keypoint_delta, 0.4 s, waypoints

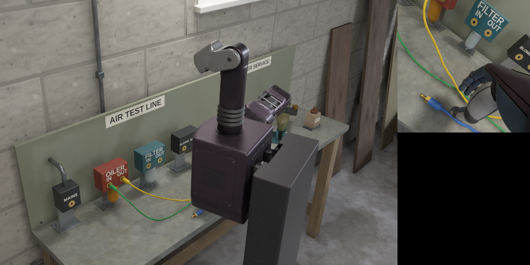R 55 1007 1343, -11 99 -11, -73 0 69, 30, tips 13 18 104, 18 61 105, 3 61 105, -11 61 102, -23 63 92. Base. Camera 1096, 2 48 88, 100 -3 0

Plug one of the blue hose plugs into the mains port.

R489529488493500506506500494t500505500i500497500m500498500r500498500l500498500 B500500500
